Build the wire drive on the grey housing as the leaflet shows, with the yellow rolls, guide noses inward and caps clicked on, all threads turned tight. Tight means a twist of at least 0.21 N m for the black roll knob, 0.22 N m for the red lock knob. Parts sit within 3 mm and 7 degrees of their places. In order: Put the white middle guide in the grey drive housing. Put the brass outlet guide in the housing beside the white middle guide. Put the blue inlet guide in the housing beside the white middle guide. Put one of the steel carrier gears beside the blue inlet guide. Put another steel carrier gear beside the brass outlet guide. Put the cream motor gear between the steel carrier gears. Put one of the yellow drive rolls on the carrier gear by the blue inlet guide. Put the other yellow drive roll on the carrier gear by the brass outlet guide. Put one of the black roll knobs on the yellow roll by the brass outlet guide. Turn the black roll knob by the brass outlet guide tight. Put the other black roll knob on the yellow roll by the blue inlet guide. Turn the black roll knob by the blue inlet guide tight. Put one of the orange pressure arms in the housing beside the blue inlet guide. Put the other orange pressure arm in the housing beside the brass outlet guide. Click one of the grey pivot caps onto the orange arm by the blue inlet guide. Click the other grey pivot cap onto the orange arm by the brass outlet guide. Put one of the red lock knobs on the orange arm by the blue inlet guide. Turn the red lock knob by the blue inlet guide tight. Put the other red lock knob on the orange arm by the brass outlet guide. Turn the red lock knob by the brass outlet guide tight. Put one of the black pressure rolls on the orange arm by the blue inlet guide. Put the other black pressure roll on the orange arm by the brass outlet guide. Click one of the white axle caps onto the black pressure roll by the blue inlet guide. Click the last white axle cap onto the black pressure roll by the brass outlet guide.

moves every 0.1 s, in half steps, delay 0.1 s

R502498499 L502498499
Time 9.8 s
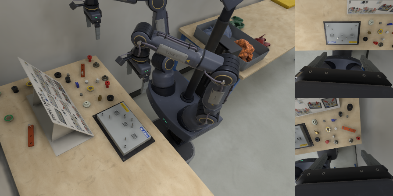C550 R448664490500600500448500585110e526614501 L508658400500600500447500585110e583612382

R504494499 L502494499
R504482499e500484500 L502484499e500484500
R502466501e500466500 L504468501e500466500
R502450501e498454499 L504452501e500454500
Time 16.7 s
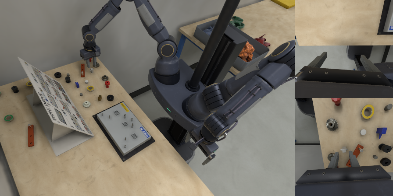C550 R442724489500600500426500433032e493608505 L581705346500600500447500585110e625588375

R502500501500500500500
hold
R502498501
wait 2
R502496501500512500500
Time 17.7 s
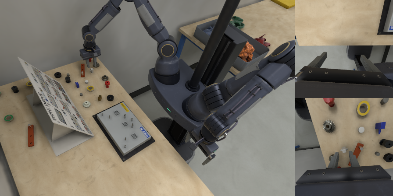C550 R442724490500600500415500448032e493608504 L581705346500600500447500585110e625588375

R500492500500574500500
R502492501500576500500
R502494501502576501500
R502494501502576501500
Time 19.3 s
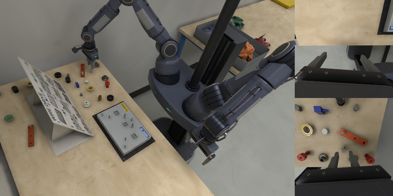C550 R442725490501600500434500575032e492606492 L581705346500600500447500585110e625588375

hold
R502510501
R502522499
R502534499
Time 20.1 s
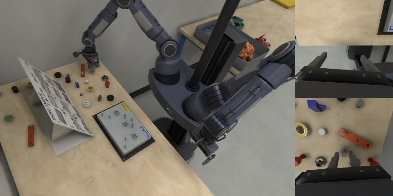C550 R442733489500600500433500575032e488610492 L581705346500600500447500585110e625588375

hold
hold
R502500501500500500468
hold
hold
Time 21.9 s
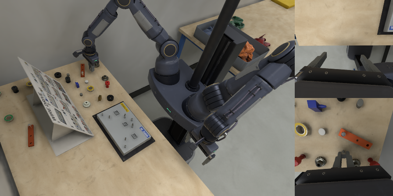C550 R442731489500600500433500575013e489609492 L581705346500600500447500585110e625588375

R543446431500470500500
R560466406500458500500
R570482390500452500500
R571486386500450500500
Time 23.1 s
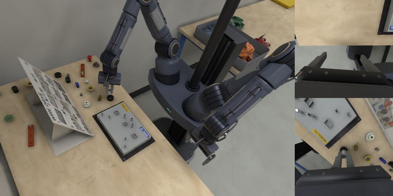C550 R478715429500600500400500494013e505596472 L581705346500600500447500585110e625588375

R573486387500450500500
R573486387500450500500
R566492397498454499500
R554502413498462499500
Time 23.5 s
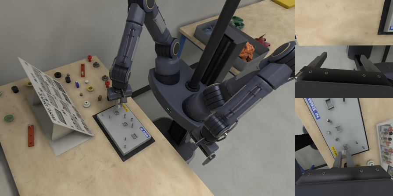C550 R493712405500600501409500458013e507598459 L582705346500600500447500585110e625588375

R538526440498472499500
R524544465498484499500
R512544487
R505532497
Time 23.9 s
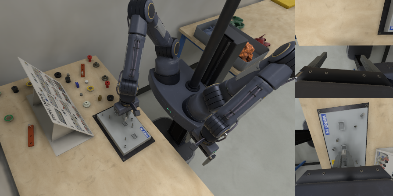C550 R501717391500600500420500440013e506604447 L582705346500600500448500585110e625588375

R499514502499500502500
hold
hold
hold
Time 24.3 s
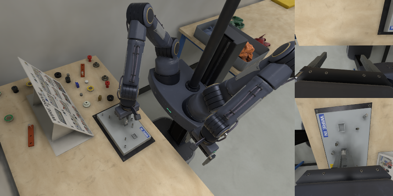C550 R502721390500600500420500440013e506606444 L582705346500600500447500585110e625588375

hold
hold
R499500504
hold
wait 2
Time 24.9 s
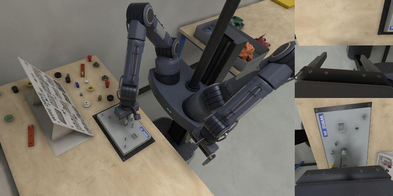C550 R502721390500600500420500440013e506606444 L582705346500600500447500585110e625588375

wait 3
R501500502
R501504504
R501508504
R501510504
R501510504
R501510502
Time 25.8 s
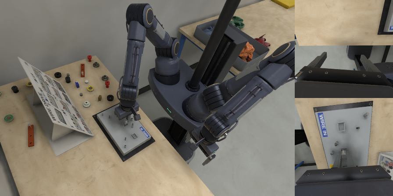C550 R502723391500600500420500440013e506606444 L582705346500600500447500585110e625588375

R499510502
R499510502
R501506502
hold
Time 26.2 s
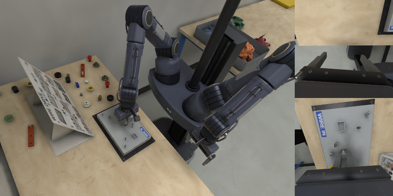C550 R501725391500600500420500440013e505607443 L582705346500600500447500585110e625588375

hold
R501500502501500498510
R501500502501500498509
hold
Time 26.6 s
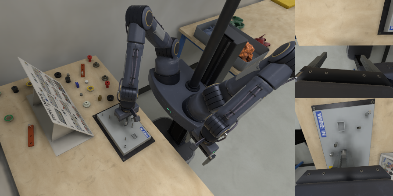C550 R502725391500600500420500440013e505608442 L582705346500600500447500585110e625588375

hold
hold
hold
R499492502
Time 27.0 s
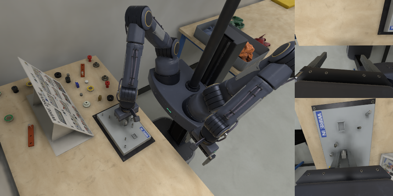C550 R502725391500600500420501440022e505608442 L582705346500600500447500585110e625588375

R499478502
R499456504e515476522
R496432509499504502500e518464536
R483434525500512500510e511464546
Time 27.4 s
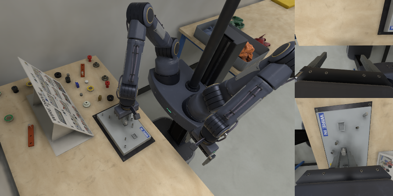C550 R501719391500600500420500440022e506605445 L582705346500600500447500585110e625588375

R464454544500524500500e501472552
R444480566500536500500
R429496583500548500500
R420506593500552500500
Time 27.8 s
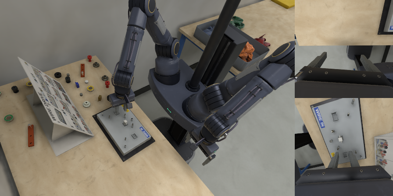C550 R493711401500600500410500457032e507599455 L582705346500600500447500585110e625588375

R418510594500554500500
R420508593500554500500
R418508594500554500500
R426512586500548500500
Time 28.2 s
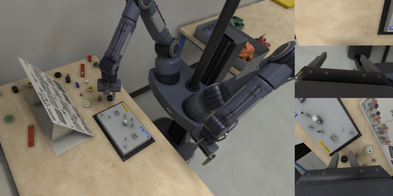C550 R476713420500600500400500495032e504598466 L582705346500600500447500585110e625588375

R435520576500542500500
R452532558502532501500
R472546536501520502500
R488546515499510502500
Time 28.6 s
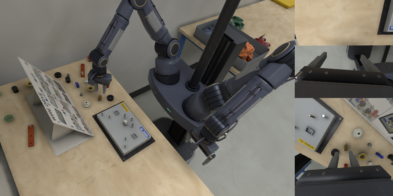C550 R464719434500600500402500522032e500600471 L581705346500600500447500585110e625588375

R497534505
R499518502500500500500
hold
hold
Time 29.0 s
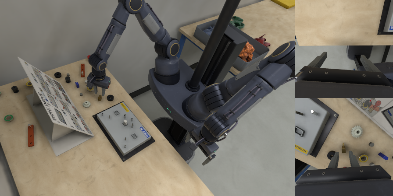C550 R463725435500600500403500525032e496604469 L581705346500600500447500585110e625588375

R502498501
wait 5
R502500501
hold
hold
R502498501
hold
R502500501
R502510501
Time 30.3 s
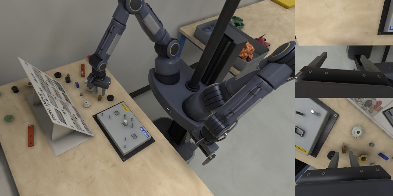C550 R463725435500600500403500524032e496604469 L581705346500600500447500585110e625588375

R502520501
R502532501
R500536500
R500530500
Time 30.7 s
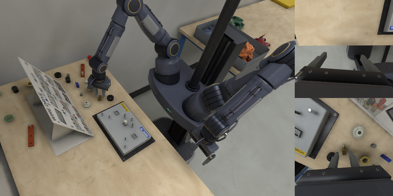C550 R463729435500600500403500524032e494606467 L582705346500600500447500585110e625588375

R501520502
R501508502
hold
hold
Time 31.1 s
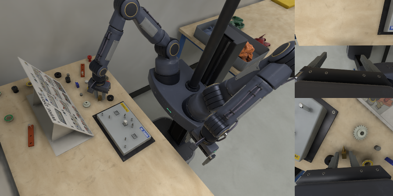C550 R463734435500600500403500524032e491609465 L581705346500600500447500585110e625588375

R502500501500500500468
hold
hold
hold
hold
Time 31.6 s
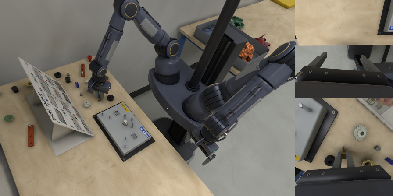C550 R463734435500600500403500524013e491609465 L581705346500600500447500585110e625588375

hold
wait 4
R502482501
R502466499500498500500
R513448489500488500500
